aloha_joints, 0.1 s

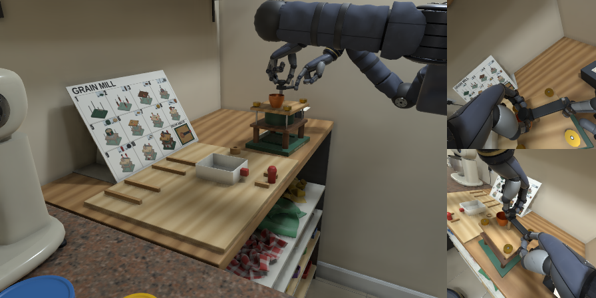R joints 42 17 -20 102 57 -97 8, 530 -70 1094, -22 26 -94, 77 64 0, 0, tips 32 78 95, 29 110 121, 5 40 64, -10 37 59, -22 37 54. L joints 96 23 -90 101 59 -97 99, 568 66 1139, 1 -1 -100, -92 -40 0, 25, tips 15 -26 124, 24 -66 125, 6 -68 126, -10 -40 65, -21 -39 59. Torso joints 793. Camera -155 956 1308, 71 -61 -35, -65 -76 -1
[1.670, 0.410, -1.568, 1.761, 1.029, -1.697, 1.721, 0.27, 0.015, -0.026, 0.124, 0.024, -0.066, 0.125, 0.006, -0.068, 0.126, -0.010, -0.040, 0.065, -0.021, -0.039, 0.059, 0.731, 0.292, -0.352, 1.789, 1.000, -1.688, 0.148, 0.00, 0.032, 0.078, 0.095, 0.029, 0.110, 0.121, 0.005, 0.040, 0.064, -0.010, 0.037, 0.059, -0.022, 0.037, 0.054, 0.793]

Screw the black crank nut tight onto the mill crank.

[1.711, 0.421, -1.622, 1.776, 1.052, -1.653, 1.718, 0.09, 0.016, -0.035, 0.122, 0.023, -0.063, 0.124, 0.006, -0.063, 0.123, -0.010, -0.041, 0.065, -0.021, -0.039, 0.058, 0.730, 0.288, -0.357, 1.793, 0.995, -1.688, 0.152, 0.00, 0.033, 0.078, 0.095, 0.029, 0.110, 0.121, 0.005, 0.040, 0.064, -0.010, 0.037, 0.059, -0.022, 0.037, 0.054, 0.794]
